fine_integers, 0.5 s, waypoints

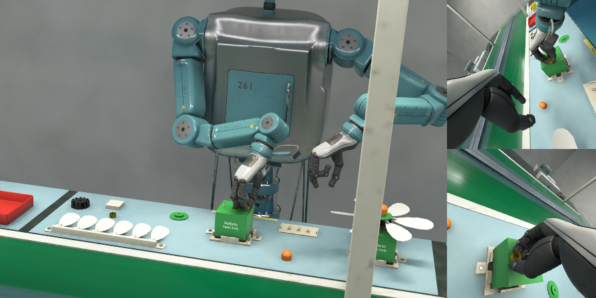R 371 27 100, -1 0 -100, 83 -55 0, 12, tips 15 33 124, 24 60 125, 7 59 124. L 407 232 203, 1 0 -100, -47 88 0, 16, tips 15 -25 124, 16 -68 125, 7 -44 74. Base. Camera 2046 339 810, -93 -21 -31, -24 97 5
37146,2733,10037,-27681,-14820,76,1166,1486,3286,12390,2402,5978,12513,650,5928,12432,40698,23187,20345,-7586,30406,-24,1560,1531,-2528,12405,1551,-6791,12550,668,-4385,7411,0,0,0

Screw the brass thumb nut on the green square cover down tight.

37350,2723,10304,-26038,-17632,38,1501,1498,3061,12396,2392,6158,12492,657,6143,12442,40690,23153,20347,-7586,30407,-23,1495,1516,-2542,12405,1547,-6768,12549,665,-4400,7418,-1,-3,0
